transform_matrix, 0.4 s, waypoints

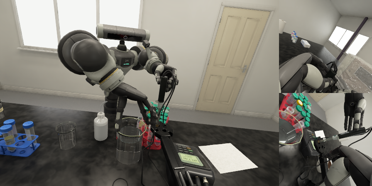R 749 -404 260, 41 -11 -91, 26 97 0, 80, tips 13 -8 104, 17 83 106, 3 86 106, -10 86 102, -24 85 87. L 737 -290 357, 51 -81 -30, -85 -52 -2, 11, tips 13 -28 104, 17 -52 105, 3 -51 104, -11 -46 101, -23 -49 92. Camera 974 -623 475, -66 66 -37, 67 73 10
right matrix: -0.875 0.257 0.411 0.749 0.234 0.966 -0.107 -0.404 -0.425 0.002 -0.905 0.260; gripper: 0.080; thumb: 0.013 -0.008 0.104; index: 0.017 0.083 0.106; middle: 0.003 0.086 0.106; ring: -0.010 0.086 0.102; little: -0.024 0.085 0.087
left matrix: 0.137 -0.851 0.506 0.737 -0.267 -0.524 -0.809 -0.290 0.954 -0.025 -0.300 0.357; gripper: 0.011; thumb: 0.013 -0.028 0.104; index: 0.017 -0.052 0.105; middle: 0.003 -0.051 0.104; ring: -0.011 -0.046 0.101; little: -0.023 -0.049 0.092

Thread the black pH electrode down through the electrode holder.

right matrix: -0.875 0.257 0.411 0.749 0.234 0.966 -0.107 -0.404 -0.425 0.003 -0.905 0.260; gripper: 0.081; thumb: 0.013 -0.009 0.104; index: 0.018 0.086 0.105; middle: 0.003 0.087 0.105; ring: -0.010 0.087 0.102; little: -0.023 0.086 0.087
left matrix: 0.129 -0.851 0.509 0.735 -0.259 -0.524 -0.811 -0.289 0.957 -0.028 -0.288 0.358; gripper: 0.000; thumb: 0.014 -0.043 0.099; index: 0.017 -0.042 0.101; middle: 0.003 -0.047 0.103
